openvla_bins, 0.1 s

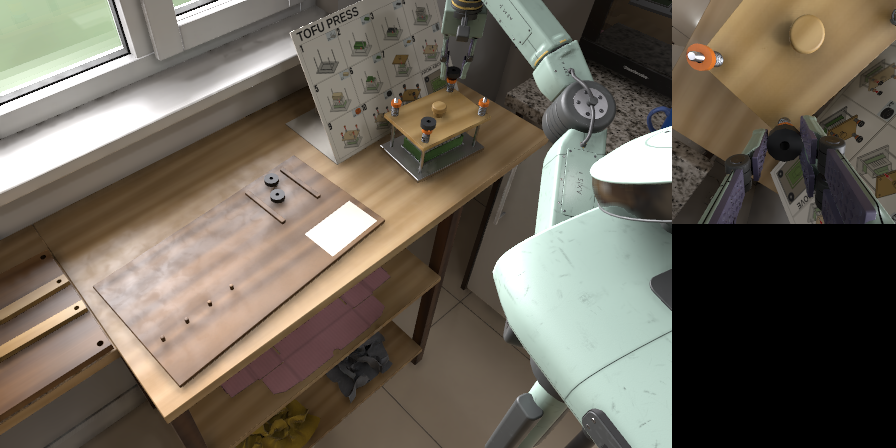R 263 -345 1220, 0 65 76, -98 -15 13, 29. Base. Camera 864, 1 -65 -76

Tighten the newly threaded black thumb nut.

128 128 128 128 144 147 46 128 128 128
